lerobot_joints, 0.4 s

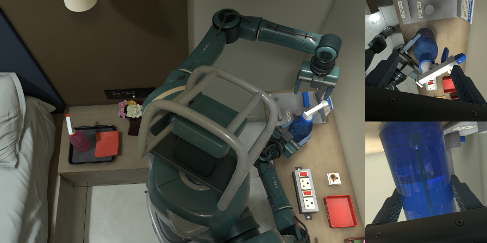R joints 36 1 -87 76 -46 -63 96, 497 125 885, 95 25 -20, -25 97 0, 72. L joints 90 39 -85 87 96 -90 -83, 513 171 1071, -2 -13 -99, 75 -66 7, 85. Torso joints 473. Base. Camera -89 -228 2110, 15 41 -90, 92 -40 -3
{"right_j1.pos": 35.8, "right_j2.pos": 0.5, "right_j3.pos": -87.1, "right_j4.pos": 75.7, "right_j5.pos": -45.6, "right_j6.pos": -62.9, "right_j7.pos": 95.7, "right_grip.pos": 65, "left_j1.pos": 90.4, "left_j2.pos": 38.9, "left_j3.pos": -85.4, "left_j4.pos": 87.2, "left_j5.pos": 96.0, "left_j6.pos": -90.2, "left_j7.pos": -83.1, "left_grip.pos": 77, "t1.pos": 472.9, "forward.pos": 0.0, "left.pos": 0.0, "turn_left.pos": 0.0}

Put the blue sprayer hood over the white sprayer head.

{"right_j1.pos": 35.8, "right_j2.pos": 0.5, "right_j3.pos": -87.1, "right_j4.pos": 75.8, "right_j5.pos": -45.6, "right_j6.pos": -62.9, "right_j7.pos": 95.6, "right_grip.pos": 62, "left_j1.pos": 89.2, "left_j2.pos": 44.2, "left_j3.pos": -84.2, "left_j4.pos": 85.9, "left_j5.pos": 97.2, "left_j6.pos": -86.4, "left_j7.pos": -58.9, "left_grip.pos": 77, "t1.pos": 472.2, "forward.pos": -0.2, "left.pos": 0.0, "turn_left.pos": 0.0}
